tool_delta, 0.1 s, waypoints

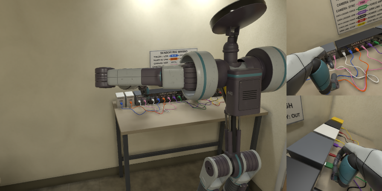R 446 777 1950, -13 97 19, 97 9 20, 0, tips 23 47 133, 29 66 136, 9 56 79. L 18 699 1730, 24 97 7, 30 0 -95, 10, tips 24 -36 133, 26 -79 136, 9 -54 93. Base. Camera 817, -1 36 93, 100 2 0

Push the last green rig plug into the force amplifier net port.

R509500502498500499500t502507496i501492495m500500500 L499498500500500499501t500500500i500500500m500500500 B500500500
